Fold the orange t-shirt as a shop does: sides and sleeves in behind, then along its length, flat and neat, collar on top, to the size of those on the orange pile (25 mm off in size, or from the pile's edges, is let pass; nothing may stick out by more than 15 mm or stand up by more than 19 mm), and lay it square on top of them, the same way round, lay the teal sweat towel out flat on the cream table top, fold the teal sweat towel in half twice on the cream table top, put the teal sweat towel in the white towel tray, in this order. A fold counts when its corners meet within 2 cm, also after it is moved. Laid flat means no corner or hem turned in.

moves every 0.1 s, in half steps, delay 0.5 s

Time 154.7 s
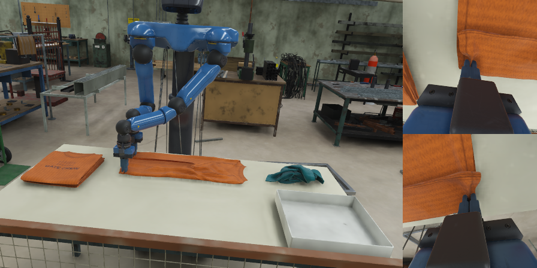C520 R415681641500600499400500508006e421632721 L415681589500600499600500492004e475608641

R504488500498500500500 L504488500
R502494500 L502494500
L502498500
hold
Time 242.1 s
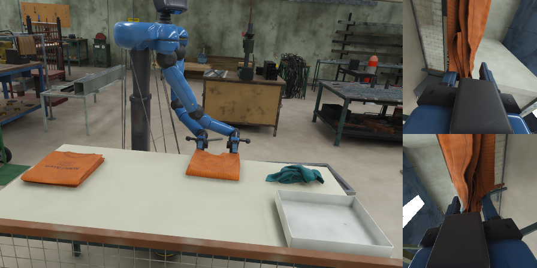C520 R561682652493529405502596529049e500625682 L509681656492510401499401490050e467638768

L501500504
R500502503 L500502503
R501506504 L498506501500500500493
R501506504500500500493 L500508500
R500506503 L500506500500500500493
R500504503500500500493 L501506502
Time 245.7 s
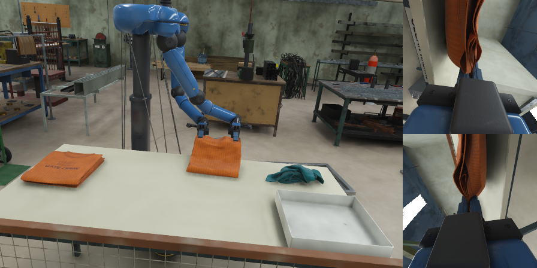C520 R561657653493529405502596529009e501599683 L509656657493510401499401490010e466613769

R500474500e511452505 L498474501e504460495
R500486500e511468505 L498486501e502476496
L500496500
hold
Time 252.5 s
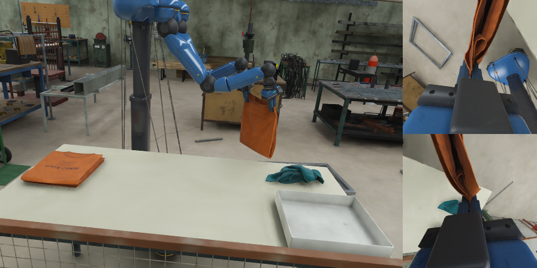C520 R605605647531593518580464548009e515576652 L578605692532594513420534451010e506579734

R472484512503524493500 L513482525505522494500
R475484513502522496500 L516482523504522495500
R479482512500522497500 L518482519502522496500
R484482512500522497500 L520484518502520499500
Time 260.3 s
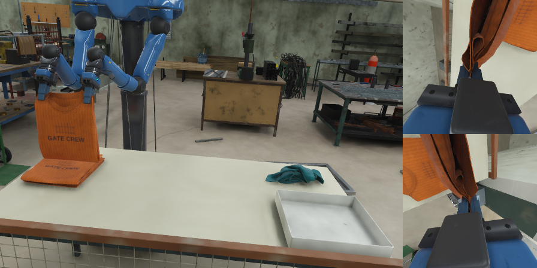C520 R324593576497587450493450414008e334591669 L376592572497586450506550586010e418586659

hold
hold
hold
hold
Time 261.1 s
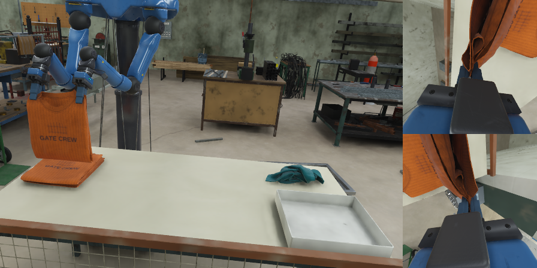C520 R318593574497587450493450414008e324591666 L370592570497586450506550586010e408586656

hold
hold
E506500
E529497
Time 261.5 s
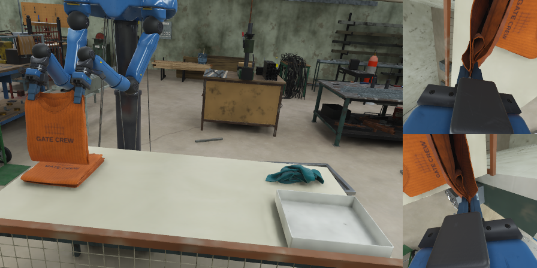C520 R318592574497587450493450414008e324591666 L370592570497586450506550586010e408585656

E561493
E590490
E604488
E599489
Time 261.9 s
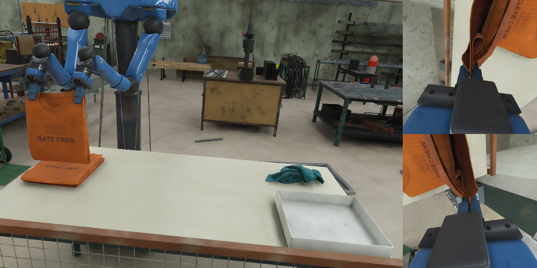C520 R318593574497587450493450414008e324591666 L370592570497586450506550586010e408586656

E575492
hold
hold
hold
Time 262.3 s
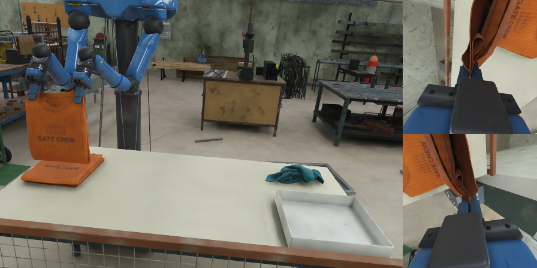C520 R318592574497587450493450414008e324591666 L370592570496586450506550586010e408586656

hold
hold
hold
hold
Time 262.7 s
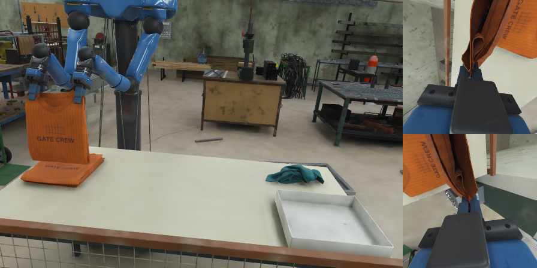C520 R318592574497587450493450414008e324591666 L370592570497586450506550586010e408586656

hold
hold
hold
hold
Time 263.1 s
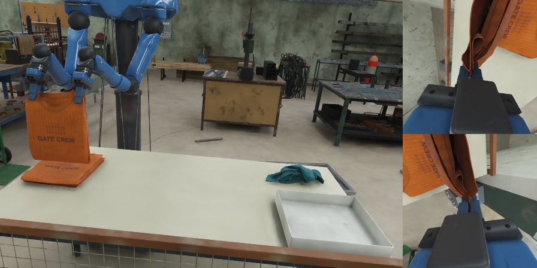C520 R318592574497587450493450414008e324591666 L370592570497586450506550586010e408586656

R500500498 L500500498
R498500494 L498500494502502500500
R496500490500500500500 L496500490
R494500484 L496500486
R493502480 L493502482
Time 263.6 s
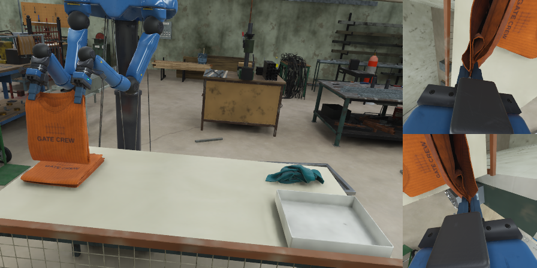C520 R318592574497587450493450414008e324591666 L370592570497586450506550586010e408586656

R493502478502500500500 L493504478500498498500
R493504476 L493504476
R491504472500498500500 L491504474502500500500
R491506472 L491506472
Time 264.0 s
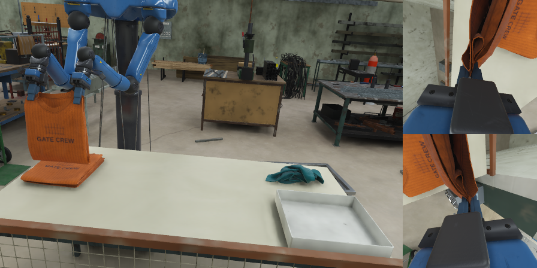C520 R317593572497587450494450414008e323590665 L369593568496587451506550587010e407584654

R491508470502500500500 L491508472
R491510470 L491510472500498500500
R491508470 L491510472
R491510472500500500500 L493510474
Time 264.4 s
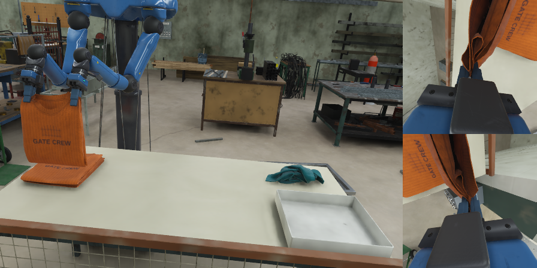C520 R315594566497587451494451413008e322588661 L367594563497587451506549587010e406582651

R491512474 L493510476502500500500
R493512478500498500500 L493510478
R493510482 L493510482
R496508484502500500500 L496510486500500500500
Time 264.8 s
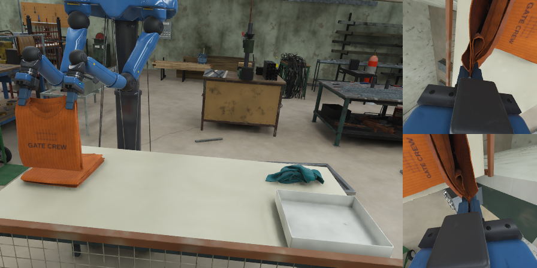C520 R313596559497588452495452412008e322585656 L365596556498588452505548588010e404578647

R498508486 L496508488
R498506490 L498506490
R498502494 L500502494
L500500498
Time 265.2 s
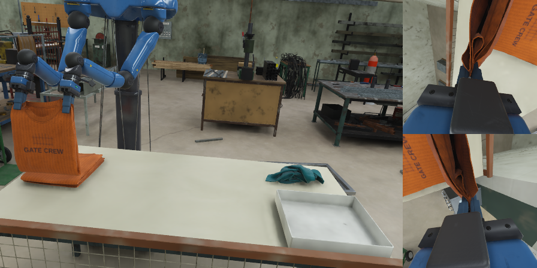C520 R312599554498588453496452412008e321583653 L364599551498588453505547588010e403576644

L500498500500500500500
L500498502
hold
hold
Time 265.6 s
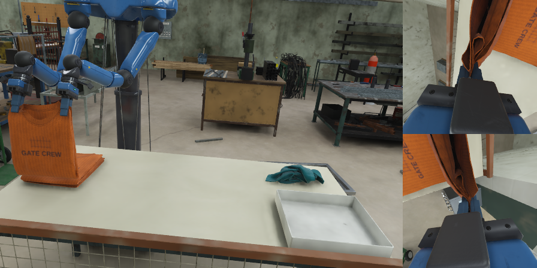C520 R311601552498588453496453412008e320582651 L363601549498588453505547588010e402574642

hold
L498498502
R498498502
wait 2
L500498500
hold
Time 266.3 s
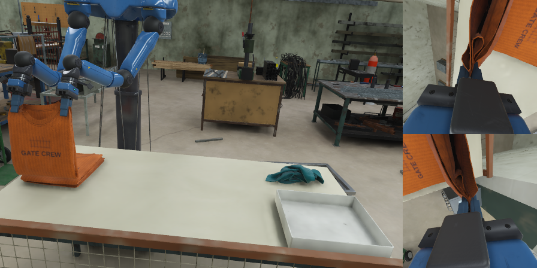C520 R311601551498588453496453412008e320582651 L363601549498588453505547588010e402574642

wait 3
R500504500 L500504502
R500510500 L500510504500498500500
R500514502500498500500 L500514506
R500516504 L500516506500498500500
R500518506 L500518508
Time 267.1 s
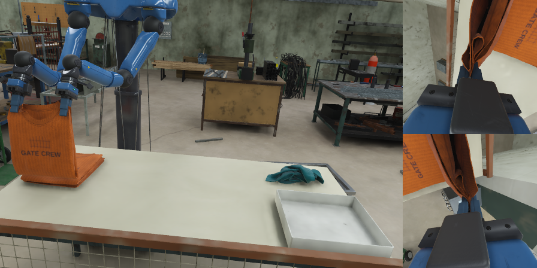C520 R311600552498588453496453412008e320582651 L363600549498588453505547588010e402574642

R502520508500498498500 L502520510
R502520514 L502520514
R501520520 L501520518
R501520526500502500500 L501518526
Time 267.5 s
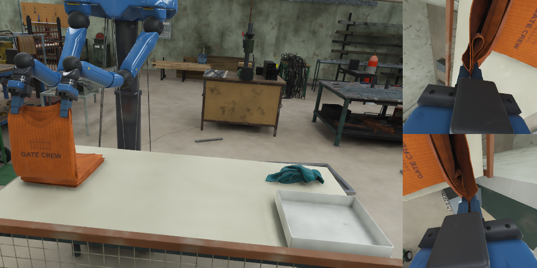C520 R311603552498588453497453412008e320583652 L363603550498588453504547588010e403575643

R503520530 L503520530
R503520532 L503522530
R503522532498502500500 L503522530
R501524532 L503524532498502500500
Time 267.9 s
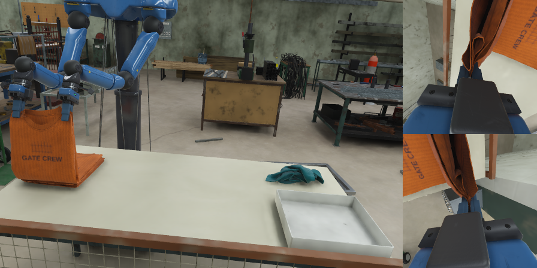C520 R311608554499588453497453412008e320585656 L363608552498588453503547588010e404578646

R503524534498502500500 L503524532
R503524534496502500500 L503526532496502500500
R503526534496500500500 L503526532
R503526534496500500500 L503526534496500500500
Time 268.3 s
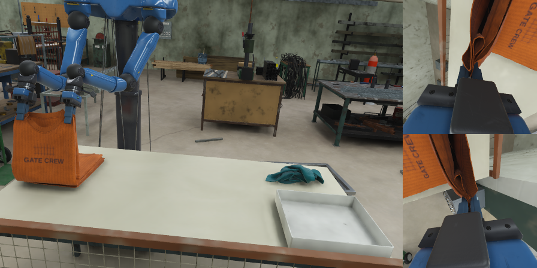C520 R311612560499588453497453412008e321589663 L364612558498588453503547588010e406582652

R503526534496502500500 L503526532494500500500
R501526532496502500500 L503526532
R501528532496500500500 L503526532496502500500
R503528530496500500500 L503526530
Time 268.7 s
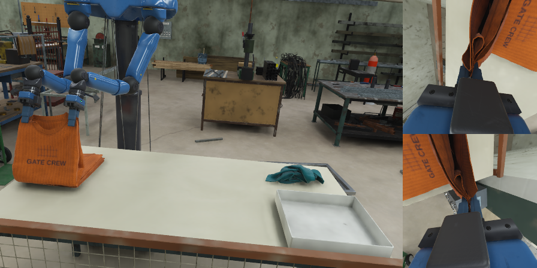C520 R312618567498587451496451413008e322593673 L364618565498587451504549587010e409587659

R503526528496500500500 L503526528496500500500
R503524528496500500500 L501526526496500500500
R501524528496502500500 L501524526
R501522524 L503522524498500500500
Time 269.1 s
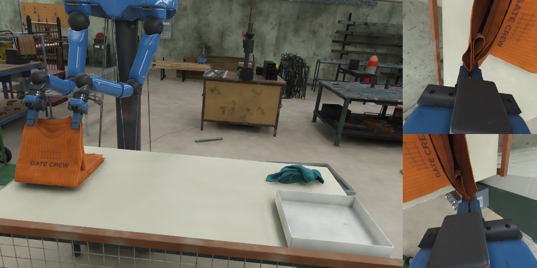C520 R312623574498586449495449414008e323596680 L365623571498586449504551586010e411590665

R503520522498500500500 L503522522496500500500
R503520520498500500500 L503520520
R501518518496500500500 L501518518498500500500
R500516516 L500516516498502500500
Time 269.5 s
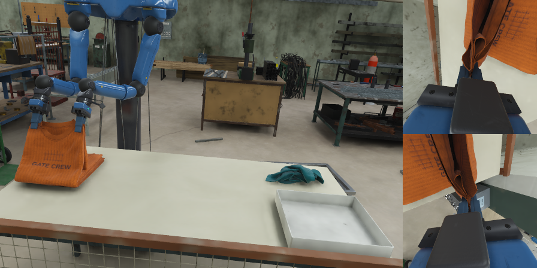C520 R313630581498584446496446416008e324598691 L365630578497584446504554584010e415594673

R500514514 L500514514
R500512512498502500500 L500512512498500500500
R500508510 L500508510
R502504506 L502504506
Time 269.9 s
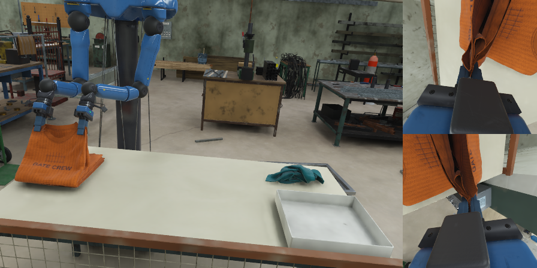C520 R313634585497583445496445417008e325598696 L366634582497583444504556583010e417595676

R502500502500500500497
R500500500
hold
hold
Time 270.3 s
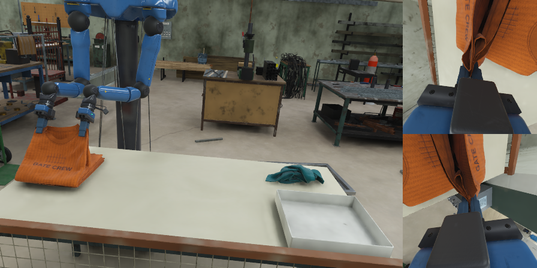C520 R313638588497582443495443418008e326599701 L366638586497582443504557582010e419596680

hold
hold
hold
hold
hold
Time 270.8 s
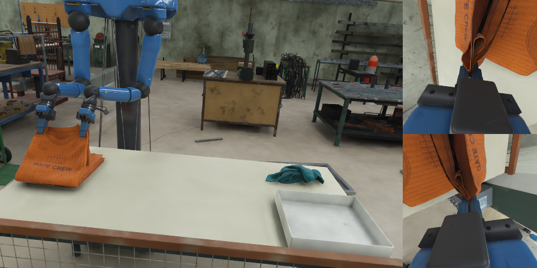C520 R314638589497582443495443418008e326599701 L366638586497582443504557582010e420596680

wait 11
R500500508498500500500 L500500508498500500500
R503502518496500500500 L501500518496500500500
R503502526 L501502526
R503504532496500498500 L503504530496500500500
R501508534494500500500 L503508534494500498500
R503512536494500500500 L503510536494500500500
R503512536494500500500 L503514536494502500500
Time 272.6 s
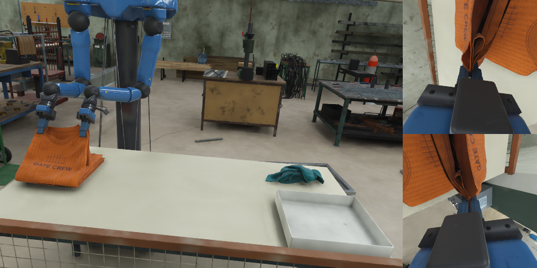C520 R314639590497582442496442419008e326599704 L366638588497582442504558581010e421597682

R503514536494500500500 L503516534494502500500
R503518534494502500500 L503518534494500500500
R503522532494502500500 L503522532494500500500
R503522528494500500500 L501522528494500500500
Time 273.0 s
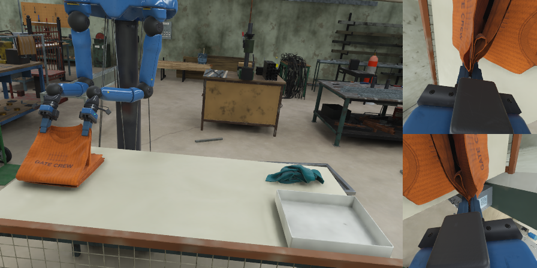C520 R314640597497580440496440420008e327599710 L366640594497580440504560580010e423598685

R501520524494500500500 L501522524496500500500
R501518518496500500500 L503518518496500500500
R500514514496500500500 L502514514
R500508508 L500508508
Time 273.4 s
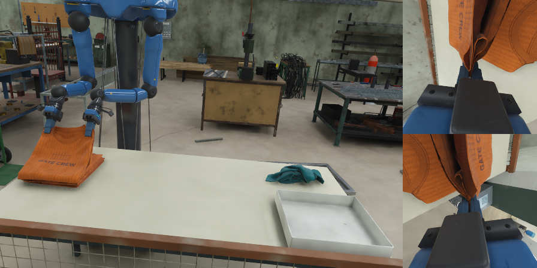C520 R315644604496577436495436423008e328597720 L367644601496577436504564577010e428599691

hold
R500500500
hold
hold
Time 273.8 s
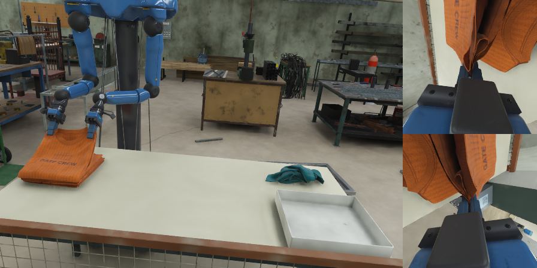C520 R315648609496575433496433426008e330596727 L367648606496575434504567574010e432599695

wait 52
R500504504 L500504504498500500500
R500508508498500500500 L500508508
R502512512 L500514510496502500500
R502516514496500500500 L500516512
R502520514494500500500 L502520514496500500500
R500524514 L502524516496500500500
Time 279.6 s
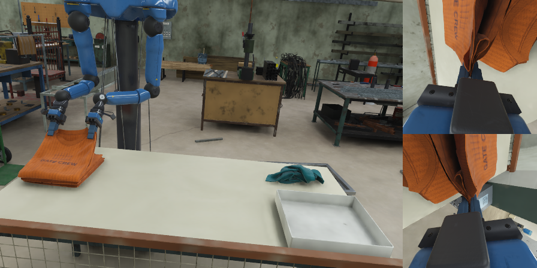C520 R315649610496574433496433426008e330596728 L367649607496575433504567574010e432599695

R500528516494502500500 L500526516494500500500
R502530516494502500500 L500528514494500500500
R502530514494500500500 L502530514494502500500
R500530512492500500500 L502532514494502500500
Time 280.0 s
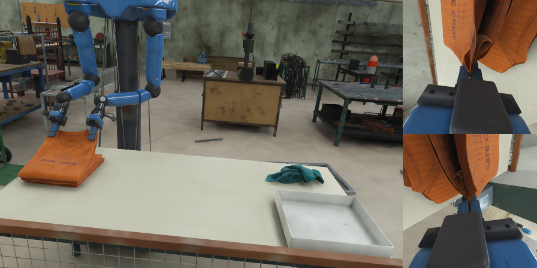C520 R315652612496573432496432427008e330595730 L367652609496573432505568573010e433599696

R500532512492500500500 L502532512492500500500
R502532512492500500500 L500532510492500500500
R502530510492500500500 L500530508492500500500
R500528508494500500500 L500528506494500502500
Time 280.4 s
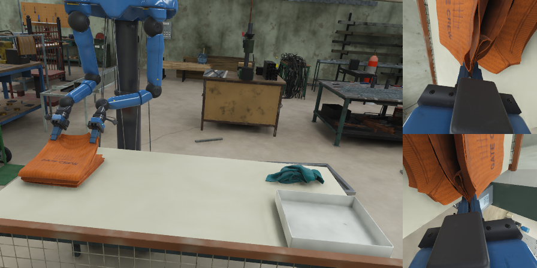C520 R316659615495570429496429430008e331594733 L368658612496570429504571570010e435599697

R500524506494500500500 L500524506494502500500
R502520504494500500500 L500520504494502500500
R500516502496500500500 L502516502496500500500
R500512502496500500500 L500512502
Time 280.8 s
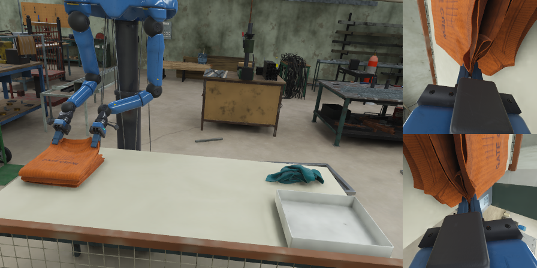C520 R316665618495566425496425434008e331594734 L368665614496567425505575566010e435599697

R500508502 L500508502498500500500
hold
L500500500
hold
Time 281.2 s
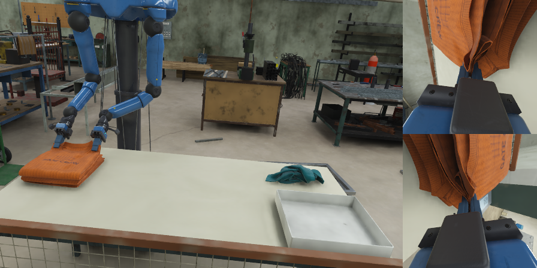C520 R316671619495563422496422438008e331594733 L368671616495562422505578562010e434599696

hold
hold
R500500498
R502500498
